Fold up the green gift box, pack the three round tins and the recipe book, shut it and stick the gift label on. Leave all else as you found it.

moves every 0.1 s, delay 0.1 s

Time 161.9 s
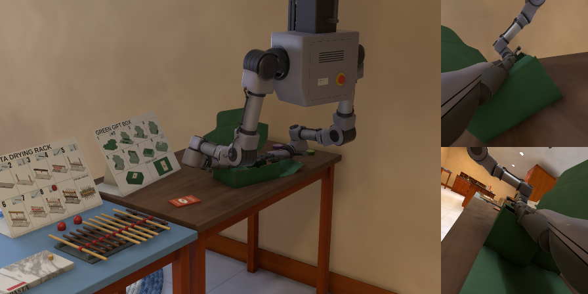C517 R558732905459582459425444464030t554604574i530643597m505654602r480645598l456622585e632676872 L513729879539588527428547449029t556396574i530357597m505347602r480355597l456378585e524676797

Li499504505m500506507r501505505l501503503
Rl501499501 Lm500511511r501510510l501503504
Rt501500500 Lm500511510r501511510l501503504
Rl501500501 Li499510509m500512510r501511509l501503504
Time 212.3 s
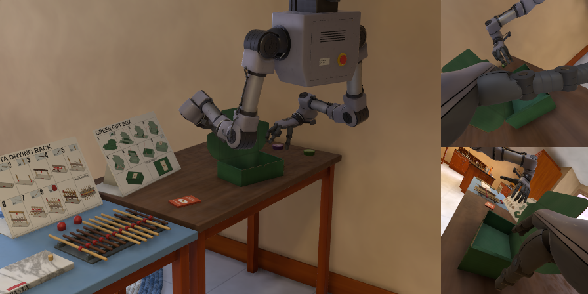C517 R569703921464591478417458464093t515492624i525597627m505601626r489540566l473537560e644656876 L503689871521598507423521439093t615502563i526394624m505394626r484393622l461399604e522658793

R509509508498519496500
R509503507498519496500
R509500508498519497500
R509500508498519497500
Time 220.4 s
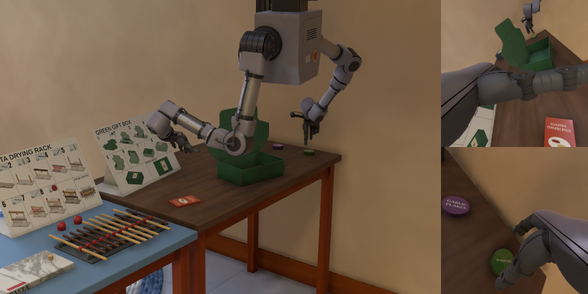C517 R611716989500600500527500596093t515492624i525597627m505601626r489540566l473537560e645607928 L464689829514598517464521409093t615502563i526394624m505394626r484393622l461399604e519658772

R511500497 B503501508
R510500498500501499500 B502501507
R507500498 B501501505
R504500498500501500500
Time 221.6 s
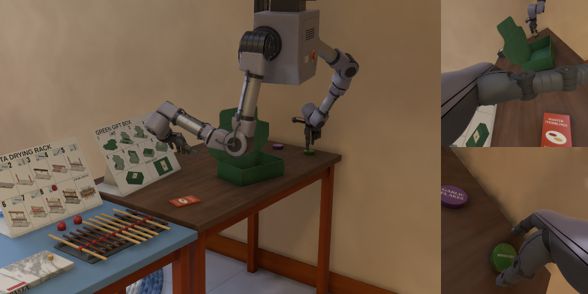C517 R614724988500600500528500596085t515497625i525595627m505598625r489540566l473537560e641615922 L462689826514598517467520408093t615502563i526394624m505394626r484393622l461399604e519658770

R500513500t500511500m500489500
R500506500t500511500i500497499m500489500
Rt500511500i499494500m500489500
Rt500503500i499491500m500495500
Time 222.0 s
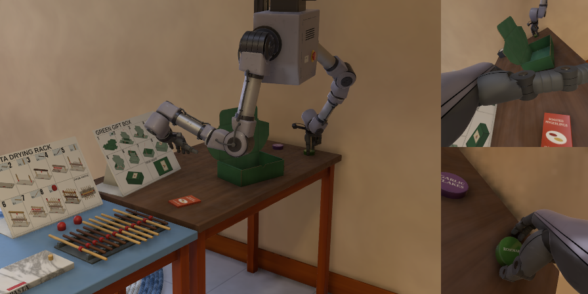C517 R615730988500600500529500596064t515509625i525591626m505584625r489540566l473537560e638622918 L462689826514598517467521408093t615502563i526394624m505394626r484393622l461399604e519658770

Rt500498500i499490500m500499500
Rt500499500i500499500m500499500
Rt500507499i500501500m500496499r500500499l500500499
R501498500t501514499i500499500m500493499r500500497l500500497
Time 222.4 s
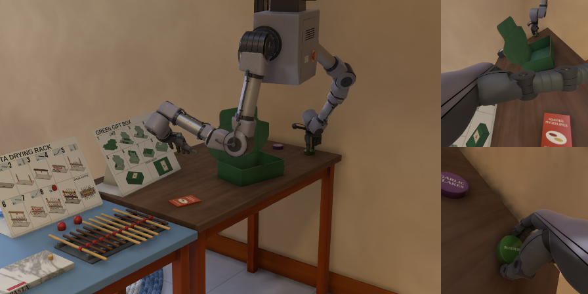C517 R615731988500600500529500596056t515511625i524581626m505580626r489540566l473537560e638622918 L462689826514598517467521408093t615502563i526394624m505394626r484393622l461399604e519658770

R501495500t501518498i500495500m500491498
R501482501t501515498m500490498r500500497
R499470500t500517497i500493499m500486497r500500497l500500498
R496467495499499499500l500500498
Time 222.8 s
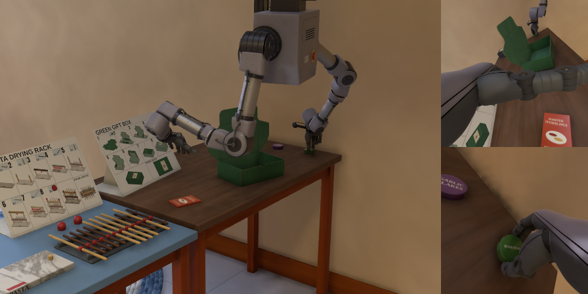C517 R615728988500600500529500596052t515515624i524582626m505580626r489540563l473537557e640619920 L462689826514598517467521408093t615502563i526394624m505394626r484393622l461399604e519658770

R491473487499498497500r500500497l500500498
R483477476498496494500r500500497l500500498
R476480467498494492500
R471482459498492491500t502518498i500495500r500501497l500501498
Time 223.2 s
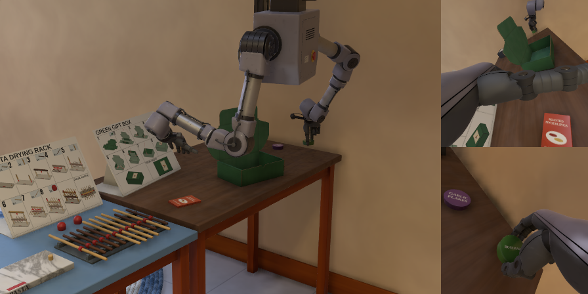C517 R611715983504600499526499596051t515514624i524581625m505579626r489540560l473537555e643603929 L462689826514598517467521408093t615502563i526394624m505394626r484393622l461399604e519658770

R469484454497492492500
R470487454498491494500
R471489454498490496500t501518497r500501499l500501498
R473492453499489499500
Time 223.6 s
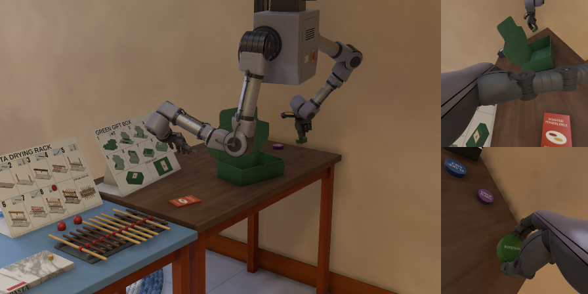C517 R600708965516599498515499599051t515514625i524581626m505579626r488541557l473538553e646604924 L462689826514598517467521408093t615502563i526394624m505394626r484393622l461399604e519658770

R474493450499488501500
R475494448500487502500t500517497r500502499l500501499
R476495450500486503500
R477496455500485503500
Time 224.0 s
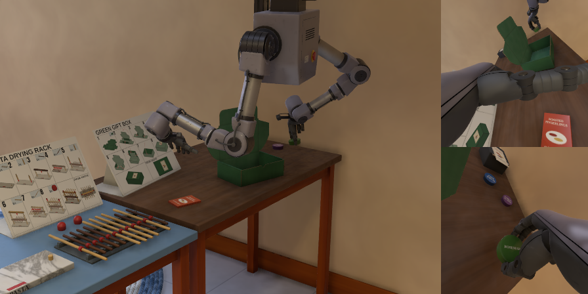C517 R589705945516599500498500600051t515514624i524581626m505579626r488542556l472539551e650617898 L462689826514598517467521408093t615502563i526394624m505394626r484393622l461399604e519658770

R478497460499485504500
R479499469499484504500
R480500476499483505500
R480501481498482505500
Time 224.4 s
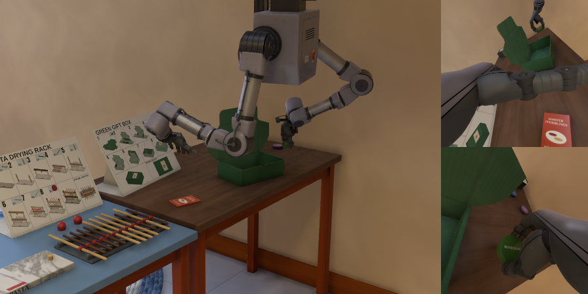C517 R580704929512599503477500597051t515514624i524581626m505579626r488543555l472540550e648622873 L462689826514598517467521408093t615502563i526394624m505394626r484393622l461399604e519658770

R480501484497481506500
R480501488496481506500
R481500490497481505500
R482500491498481504500
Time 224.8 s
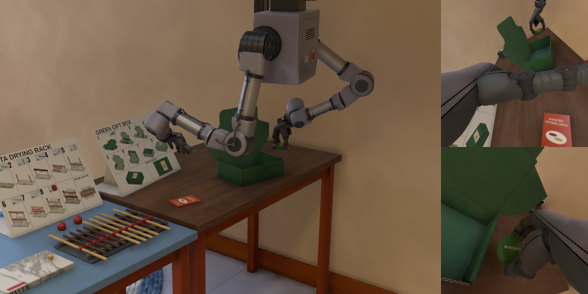C517 R571704922504600502452500588051t515514624i524581626m505579626r488543555l472540550e648621867 L462689826514598517467521408093t615502563i526394624m505394626r484393622l461399604e519658770

R483501490498482503500
R483501490498482502500
R483501490499481501500
R483501490500480501500
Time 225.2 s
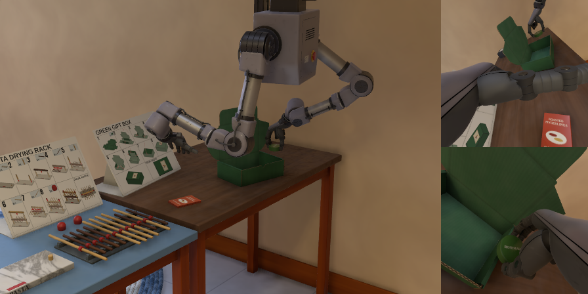C517 R564704917500600500431500573051t515514624i524581626m505579626r488543555l472540550e647622867 L462689826514598517467521408093t615502563i526394624m505394626r484393622l461399604e519658770

R484501490500480500500
R484502491500480500500
R484502492499481500500
R486502493499482500500
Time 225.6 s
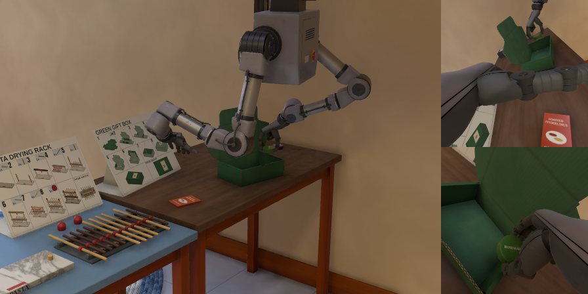C517 R557705913500600501414500550051t515514624i524581626m505579626r488543555l472540550e645626867 L462689826514598517467521408093t615502563i526394624m505394626r484393622l461399604e519658770

R488503493500484500500
R490504494500486500500
R491505496500489500500
R495507498499493500500
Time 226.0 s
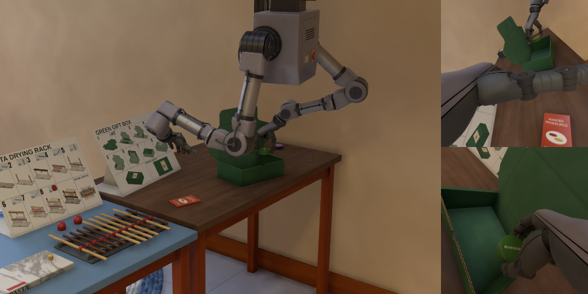C517 R552706910500600500404500529051t515514624i524581626m505579626r488543555l472540550e642629870 L462689826514598517467521408093t615502563i526394624m505394626r484393622l461399604e519658770

R498513499499497500500t502517498i500496500
R499526499500499500500
R500539499
R500541499
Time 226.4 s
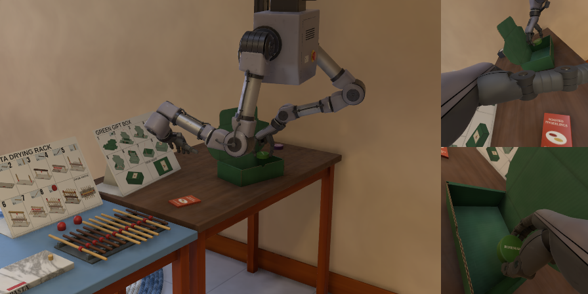C517 R550712910500600500403500523051t515514624i524581626m505579626r488543555l472540550e640632871 L462689826514598517467521408093t615502563i526394624m505394626r484393622l461399604e519658770

R500537500
R500527501
R500518501
R500509500
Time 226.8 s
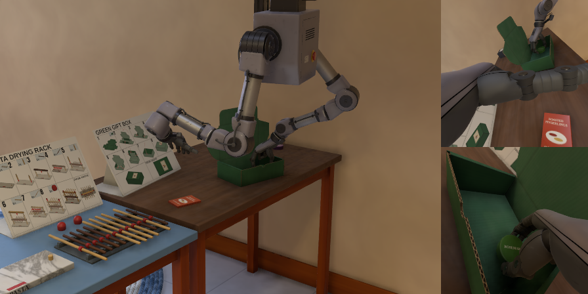C517 R550727910500600500403500522051t516514624i524581626m505579626r488543555l472540550e633638870 L462689826514598517467520408093t615502563i526394624m505394626r484393622l461399604e519658770

hold
hold
hold
R501500500t500509499i500497500m500494499
Rt501500500i500499500m500499500
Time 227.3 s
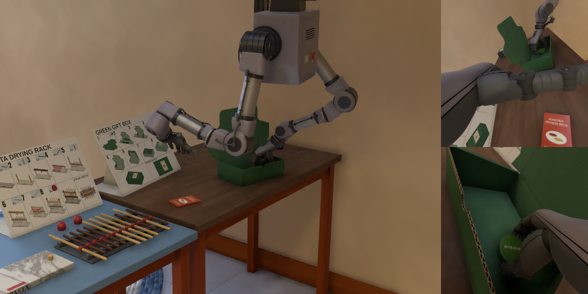C517 R550730910500600500403500523051t516514624i524581626m505579626r488543555l472540550e632639870 L462689826514598517467521408093t615502563i526394624m505394626r484393622l461399604e519658770

Rt500499500i500501500m500501500
hold
Rt499500500i500502500m500501500
Rt500499500i500502500m500501500
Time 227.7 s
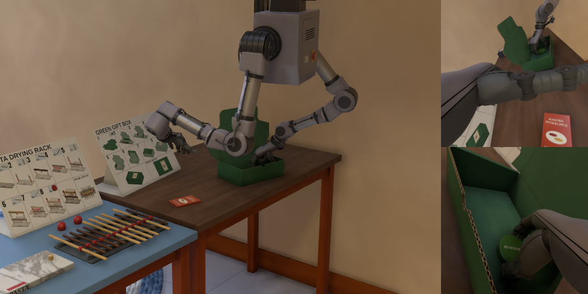C517 R550730910500600500403500523055t516512624i524582626m505581626r488543555l472540550e632639870 L462689826514598517467521408093t615502563i526394624m505394626r484393622l461399604e519658770

Rt500495500i500505500m500505500
Rt500491500i501508500m500509500r500498505l500499504
Rt500490500i501510500m500511500r500497506
Rt500489500i501511500m500511500r500499506l500499504
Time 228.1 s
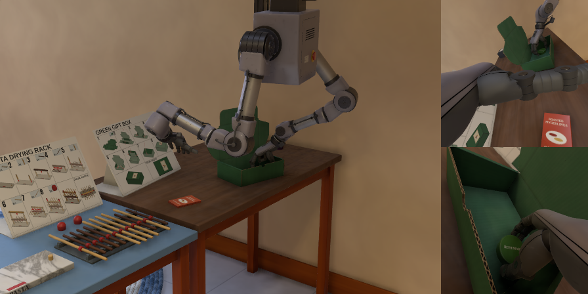C517 R550730910500600500403500523064t516508625i524587626m505585626r488543556l472540551e632639870 L462689826514598517467521408093t615502563i526394624m505394626r484393622l461399604e519658770

Rt500490500i501510500m500510500r500499506l500499505
Rt500491499i501509499m500509499r500499505
Rt500494500i500504500l500499504
hold
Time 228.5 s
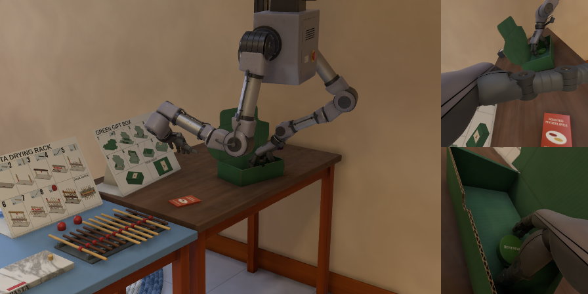C517 R550730910500600500403500523090t515495624i525601626m505599626r489541564l473538557e632639870 L462689826514598517467521408093t615502563i526394624m505394626r484393622l461399604e519658770

Ri500499500
hold
hold
hold
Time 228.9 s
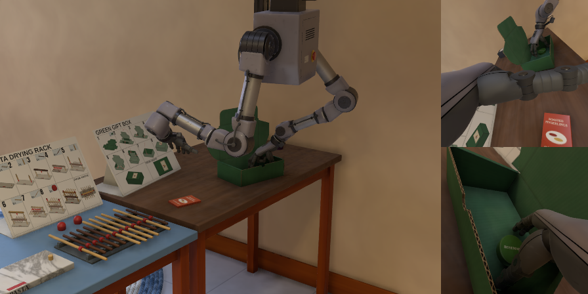C517 R550730910500600500403500523095t515492624i525601626m505602625r489540566l473538559e632639870 L462689826514598517467521408093t615502563i526394624m505394626r484393622l461399604e519658770

R500495500
R500485500
R500471500
R500457500
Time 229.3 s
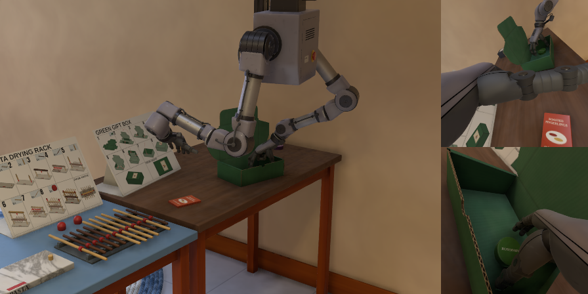C517 R550726910500600500403500523095t515492624i525601625m505602625r489540566l473538559e634638870 L462689826514598517467521408093t615502563i526394624m505394626r484393622l461399604e519658770

R500453500
R500460500
R501471501499502500500
R504484502500505500500
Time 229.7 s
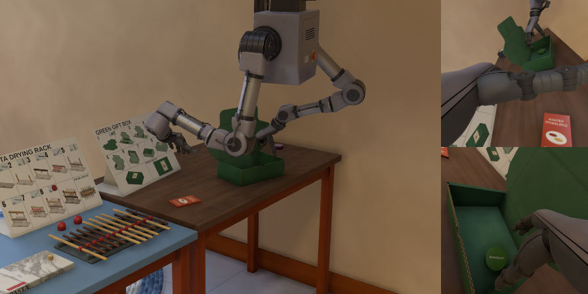C517 R550708910500600500403500523095t515492624i525601625m505602625r489540566l473538559e640631871 L462689826514598517467521408093t615502563i526394624m505394626r484393622l461399604e519658770

R507493504500508500500
R509497504500511500500
R511497506500514500500
R513498507500517500500
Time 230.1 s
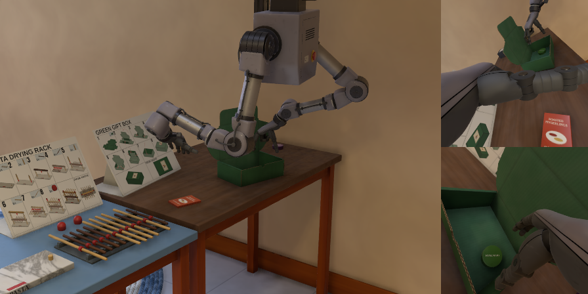C517 R553705911500600500406500535095t515492624i525601625m505602625r489540566l473538559e643628870 L462689826514598517467521408093t615502563i526394624m505394626r484393622l461399604e519658770

R514498508500518500500
R516499509501519500500
R516499509501520500500
R517499509500520500500
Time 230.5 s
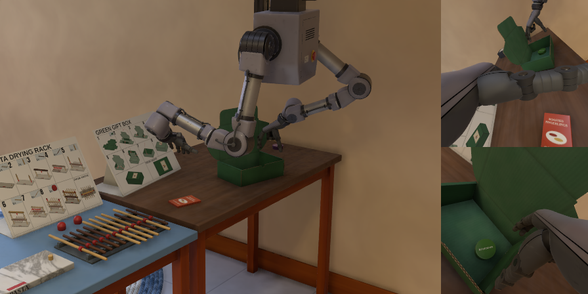C517 R559704915500600500419500558095t515492624i525601625m505602625r489540566l473538559e646625868 L462689826514598517467521408093t615502563i526394624m505394626r484393622l461399604e519658770

R516499510500519500500
R516500510501518500500
R515500509501518499500
R516500508501518498500
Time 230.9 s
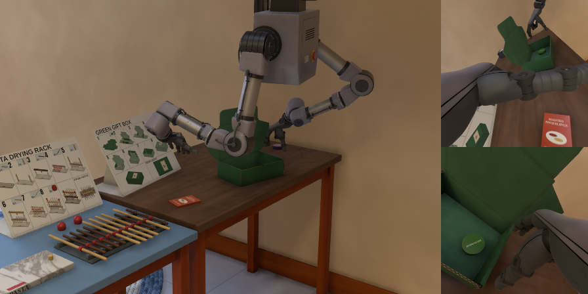C517 R566704919500600500437500578095t515492624i525601625m505602625r489540566l473538559e648621868 L462689826514598517467521408093t615502563i526394624m505394626r484393622l461399604e519658770

R517500509501519496500
R518500510502519495500
R517499511503518495500
R518500513503517495500
